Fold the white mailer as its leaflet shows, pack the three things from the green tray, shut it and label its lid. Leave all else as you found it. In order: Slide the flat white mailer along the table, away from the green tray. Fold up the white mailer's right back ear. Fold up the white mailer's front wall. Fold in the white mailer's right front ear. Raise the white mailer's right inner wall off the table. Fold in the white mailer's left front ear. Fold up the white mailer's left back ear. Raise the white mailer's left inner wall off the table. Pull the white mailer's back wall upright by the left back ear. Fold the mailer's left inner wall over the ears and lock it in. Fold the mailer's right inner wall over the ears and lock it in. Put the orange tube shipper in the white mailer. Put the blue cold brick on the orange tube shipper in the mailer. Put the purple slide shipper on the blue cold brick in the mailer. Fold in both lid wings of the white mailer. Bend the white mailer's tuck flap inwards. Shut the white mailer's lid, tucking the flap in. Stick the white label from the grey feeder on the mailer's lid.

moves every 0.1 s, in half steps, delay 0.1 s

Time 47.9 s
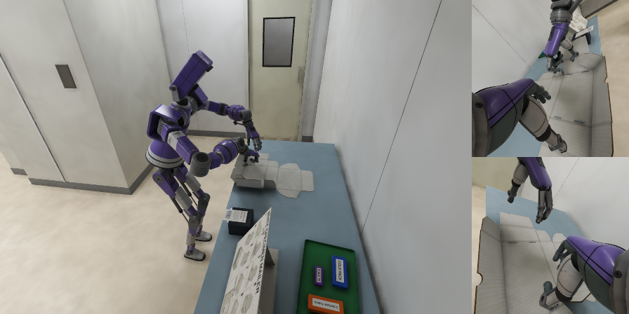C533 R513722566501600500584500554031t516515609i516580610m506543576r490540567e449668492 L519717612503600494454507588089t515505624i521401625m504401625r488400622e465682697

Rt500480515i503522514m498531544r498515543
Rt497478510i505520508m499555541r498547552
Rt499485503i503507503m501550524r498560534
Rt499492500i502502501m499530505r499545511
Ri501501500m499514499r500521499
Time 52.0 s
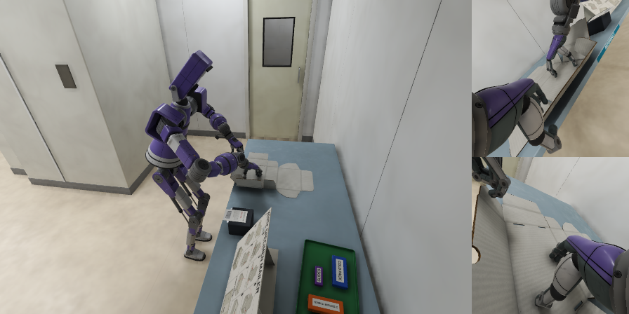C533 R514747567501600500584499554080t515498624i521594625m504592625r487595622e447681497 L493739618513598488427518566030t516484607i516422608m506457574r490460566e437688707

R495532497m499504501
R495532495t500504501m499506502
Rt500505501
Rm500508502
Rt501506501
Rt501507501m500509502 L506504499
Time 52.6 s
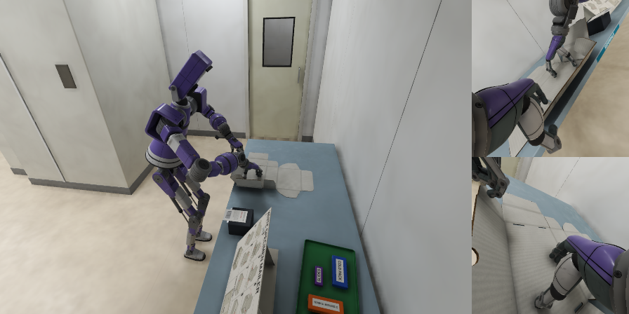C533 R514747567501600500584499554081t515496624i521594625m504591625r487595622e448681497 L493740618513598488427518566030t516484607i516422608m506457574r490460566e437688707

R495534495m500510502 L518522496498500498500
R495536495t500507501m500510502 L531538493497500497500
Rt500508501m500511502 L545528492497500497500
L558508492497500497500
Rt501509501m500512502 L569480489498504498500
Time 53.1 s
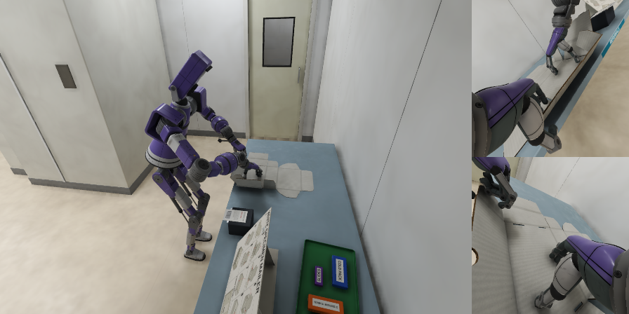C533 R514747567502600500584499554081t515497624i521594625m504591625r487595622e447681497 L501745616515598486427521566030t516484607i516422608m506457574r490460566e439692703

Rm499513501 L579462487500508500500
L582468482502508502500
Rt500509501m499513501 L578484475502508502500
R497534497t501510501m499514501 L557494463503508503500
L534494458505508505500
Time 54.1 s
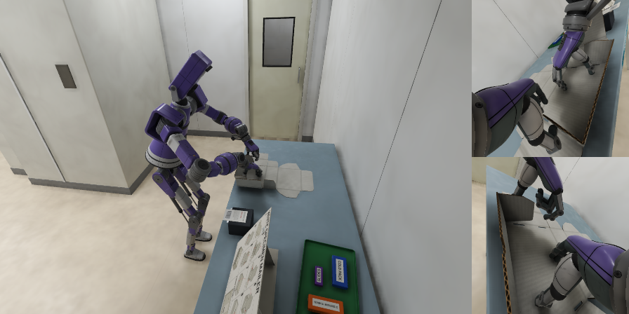C533 R514746567502600500584499554080t515498624i521594625m504593625r487595622e447681497 L517737600508599491437512577031t515485607i516422608m506457574r490460566e462695688

L462516457510512508500
Rm499515500 L460524466510510508500
Rt500511501m499513500 L457534472508508507500
Rm499511500 L463536481505508505500t501500500
Rt500512501m499509500 L473524489503508503500
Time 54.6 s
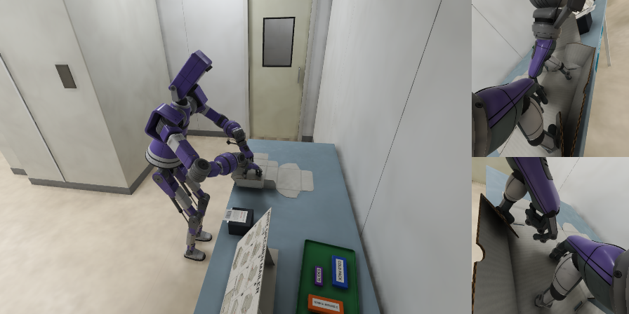C533 R514746567502600500584498554084t515498624i521594625m504600625r487595622e447681497 L505743591501600499444501583029t515484607i516422608m506457574r490460566e464699680

Rt500508501i500498501m500502500 L489480498500506500500
Rt500512501i500495501m500497500 L506432507498506498500t502501500
Rt500517501i500492501m500494501 L520406516495506497500
Rt501522501i500490501m501493501 L529410522493508497500t500501500
R495534495 L540446526491508496500
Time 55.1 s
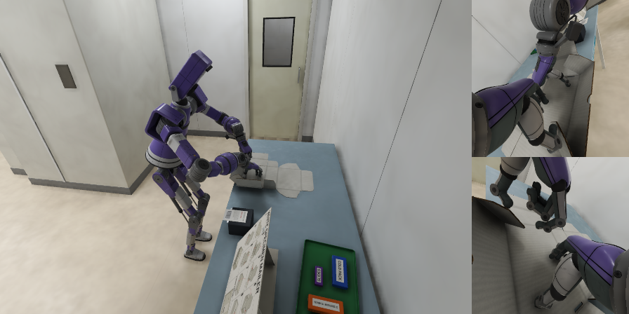C533 R514747567501600500584499554084t515497624i521592626m503600625r487595622e448681497 L506728593502600496450504586030t517484607i516422608m506457574r490460566e468693684

Rt500520501i500492501 L556482531491508496500
Rt500518501i500493500 L573502535491510496500
Rt500514501i500495500m500496500 L592504539491512496500
Rt499509501i500497500 L601506541491510496500
Rt499505500i500499500 L605506541491508496500
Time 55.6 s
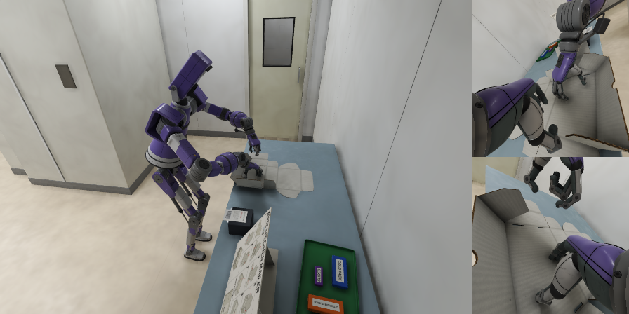C533 R514746567501600500584499554076t516503625i521590626m504598625r487595622e448680497 L523726601505599489457512590030t516484607i516422608m506457574r490460566e469688689

Rt499503500i500501500m500499500 L604506537493506497500
Rt499501500i500502500 L599510532495504497500
R492536493t499501500 L589524526
Rt499500500i500503500 L580540519500502500500
Rt499499501 L577558516
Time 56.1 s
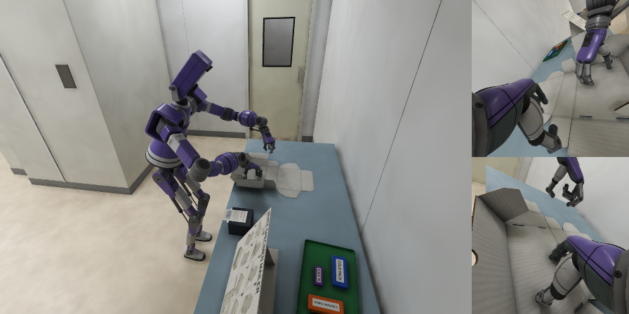C533 R514746567501600500584499554076t516503624i520590626m504597625r487595622e448680497 L548729609507598483461518591030t516484607i516422608m506457574r490460566e476686682

L570564513
Rt499498500 L545548509
Ri501504500
L504504501
hold
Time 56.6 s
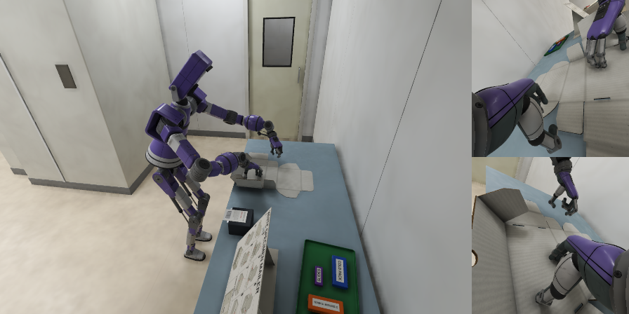C533 R514746567501600500584499554075t516503624i520590626m504597625r487595622e448680497 L559739612506598484462518591030t516484607i516422608m506457574r490460566e482687669

hold
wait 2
L504504499
L504506499
L504504499
hold
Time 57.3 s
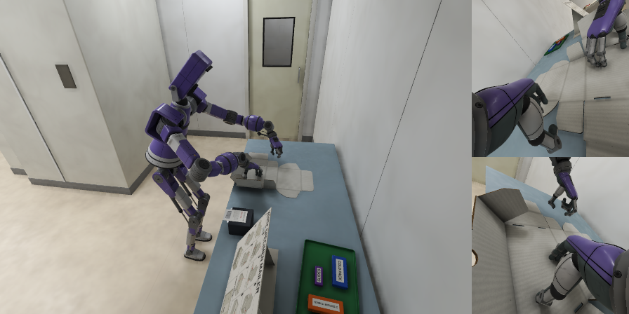C533 R514746567501600501584499554075t516502624i520589626m504596625r487595622e448680497 L559740612507598484462517591030t516484607i516422608m506457574r490460566e482687669

hold
L502532500
L503558497
L501558496
L503534495
L502522498
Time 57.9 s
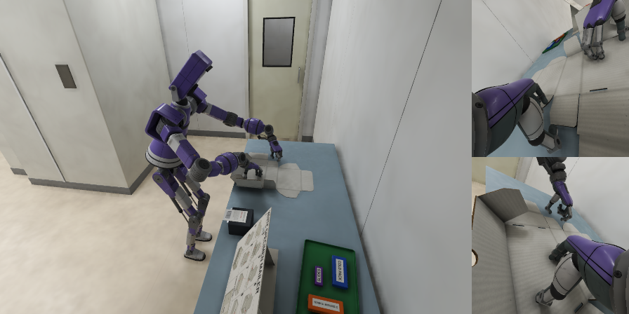C533 R514746567501600501584499554075t516502624i521590626m504596625r487595622e448680497 L559748611506598484462517591030t516484607i516422608m506457574r490460566e482690664

L503514497
L503508497
hold
L501504494
L499504488
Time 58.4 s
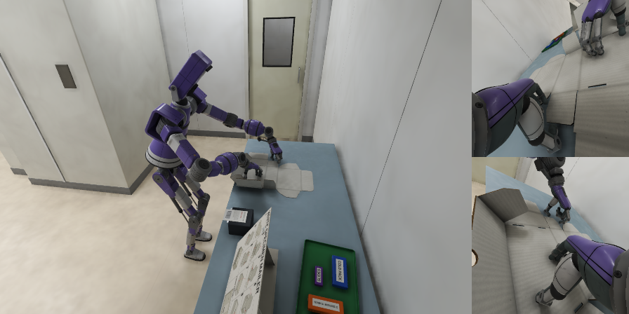C533 R514746567501600501584499554075t516503624i520590626m504596625r487595622e448680497 L559750611507598484462517591030t516484607i516422608m506457574r490460566e482690663

L498504482
L498504482
L499506484
L499504486
L499500488t503498500
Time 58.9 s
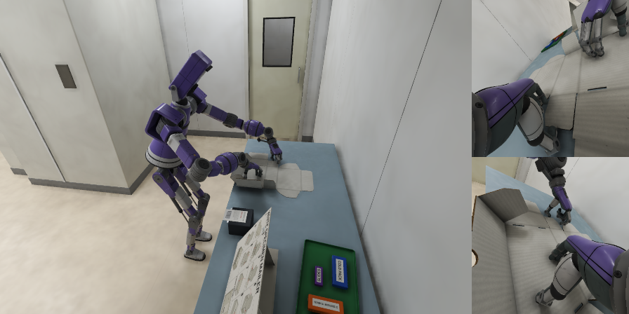C533 R514746567501600500584499554075t515502624i520589626m504596625r487595622e448680497 L559750609507599485462517591032t513486607i516422608m506457574r490460566e482691663

L499492488
L501476485t505497499
L501462484
L498452472t506496498e505486521
L494452462t506496498e506486517
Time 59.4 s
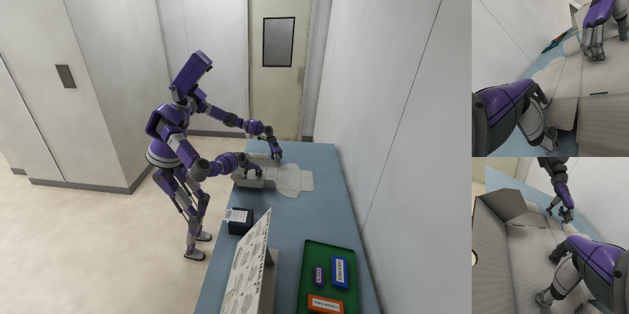C533 R514746567501600501584499554076t516502624i520589626m504596625r487595622e448681497 L559745608507599485462517591032t513486608i516422608m506457574r490460566e483689666

L491456449t506496498e505490505
L488462437e504494491
L484480428t505498499
L484498426
R492538493 L484516428t503502501
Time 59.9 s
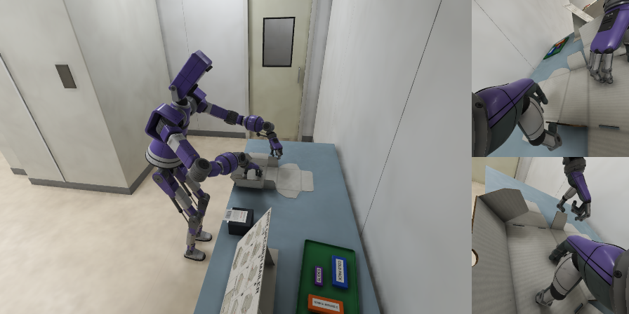C533 R514746567501600501584499554076t516502624i520589626m504596625r487595622e448681497 L556733595507598484462517591026t518480605i516422608m506457574r490460566e485687664

L488530435500498500500t502504501
L490544447t500505501
L494546454t499503501
L496548470t498503500
L498544482t498502500
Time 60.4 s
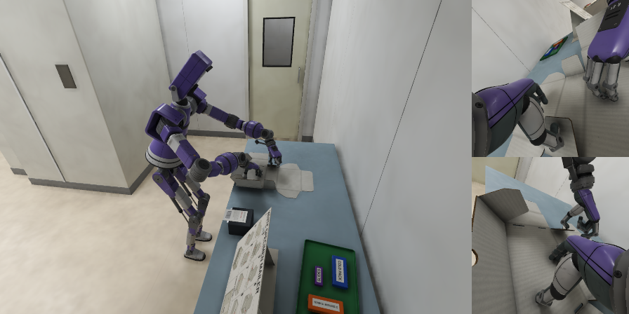C533 R514746567501600501584499554076t516502624i520589626m504596625r487595622e448681497 L553742580507599484461517591030t519485607i516422608m506457574r490460566e484691654

L502534491t497501500
L502518498
L501472512
L498426527t499500500
L497402544
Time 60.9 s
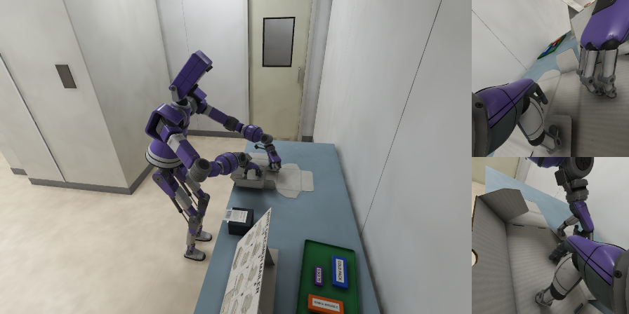C533 R514746567501600501584499554076t516502624i520589626m504596625r487595622e448681497 L552745580507599484461517591031t516485607i516422608m506457574r490460566e484692654

L492414555e501468571
L488448568t500499500
L483486580500502502500
L478506595500504502500
L474508604498506500500
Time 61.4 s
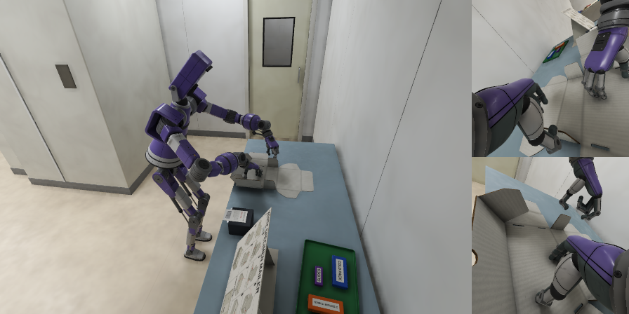C533 R514746567501600501584499554076t516502624i520589626m504596625r487595622e448681497 L549728595507599484461517591030t515485607i516422608m506457574r490460566e482686672

L474512606
L477516601500504502500
L480524596
L484534594500504502500
L487548589
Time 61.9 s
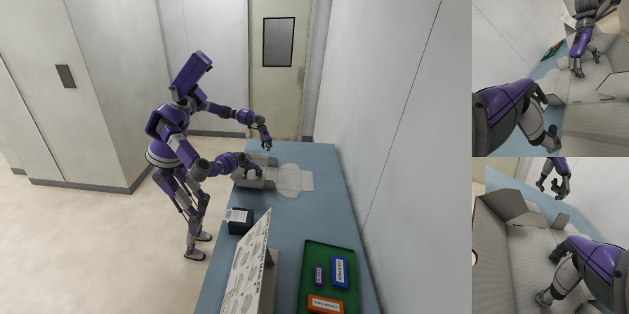C533 R514746567501600501584499554076t516502624i520589626m504596625r487595622e448681497 L542731622507598484465518592030t515484607i516422608m506457574r490460566e470684691

L490552584
L497536550
L502514518
hold
hold
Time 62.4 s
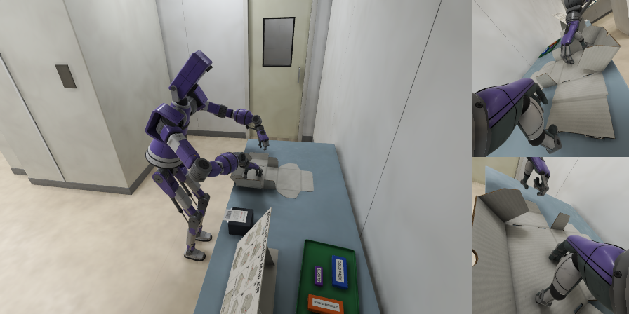C533 R514746567501600501584499554076t516502624i520589626m504596625r487595622e448681497 L539739638506598483466518592030t515484607i516422608m506457574r490460566e464685696

hold
L504526501500502500500
L504548501e505514487
L504548499
L504532499
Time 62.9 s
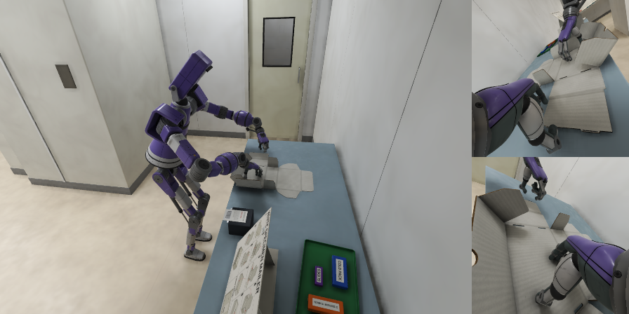C533 R514746567501600501584499554076t516502624i520589626m504596625r487595622e448681497 L539745639506598483467518593030t515484607i516422608m506457574r490460566e464686694

L502522500
L502518498
L503516495
L503512495
L502508498
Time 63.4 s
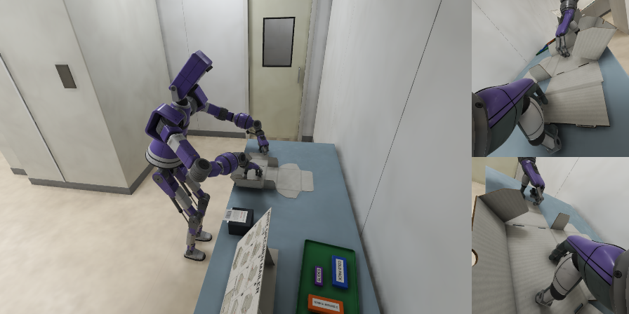C533 R514746567501600501584499554076t516502624i520589626m504596625r487595622e448681497 L539750638506598483467518593030t515484607i516422608m506457574r490460566e465689692

L502506500
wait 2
Lt501501500
L502506498
L500506492
L499504488
L499506486
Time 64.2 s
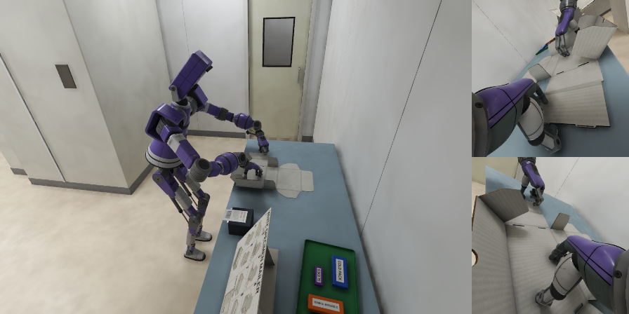C533 R514746567501600501584499554076t516502624i520589626m504596625r487595622e448681497 L539750637506598484467517593030t516485607i516422608m506457574r490460566e465689692

L499506486
L499506486
L499506486
hold
L499506488t503498499
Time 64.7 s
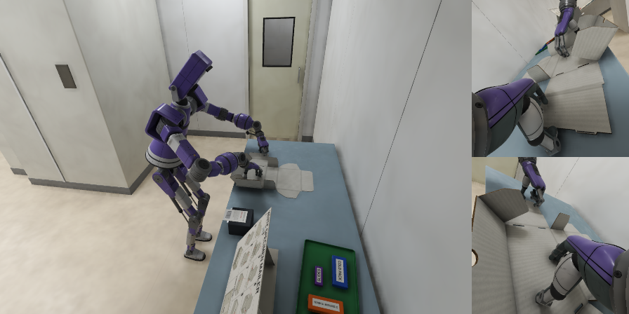C533 R514746567501600501584499554076t516502624i520589626m504596625r487595622e448681497 L539750636507599484467517593032t514487608i516422608m506457574r490460566e465689692

L500504490t504497499
L500502490t504496499
L499494488
L499484488
L499474486t505496498
L500470482t505495498
L499468476t505495497
